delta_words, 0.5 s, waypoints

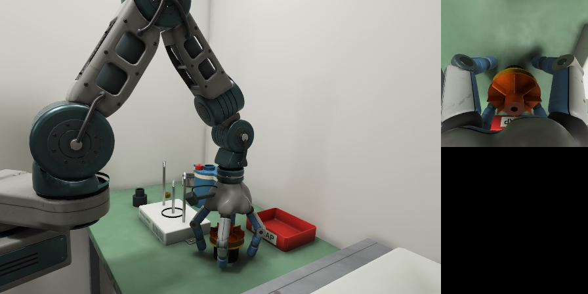R 30 351 621, 0 100 0, 16 0 99, 92, tips 0 -56 157, 56 0 157, 0 56 157, -56 0 157. Base. Camera 375, 1 19 98, 100 -5 0

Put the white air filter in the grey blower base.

R left 2 up 92 away 3 close 6t500505500i495500500m500495500r505500500 B500500500
